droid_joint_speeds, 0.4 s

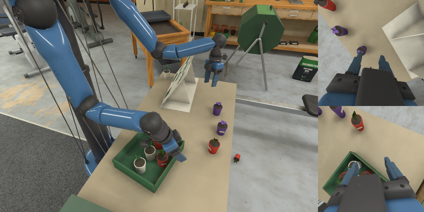R joints 9 6 100 21 -86 -42, 550 -207 949, 37 30 -88, 59 -81 -3, 78. L joints 9 30 79 11 -111 -138, 601 253 1006, 0 -18 -98, -73 67 -12, 51. Torso joints 781. Base. Camera 646 -645 1573, -28 70 -65, 93 35 -3

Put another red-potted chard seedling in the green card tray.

[-0.54, 0.40, -0.49, -0.51, 0.26, 1.08, 0.17, 0.00, 0.00, 0.01, 0.00, 0.00, 0.00, 0.46, 0.000, 0.000, 0.000, 0.000]
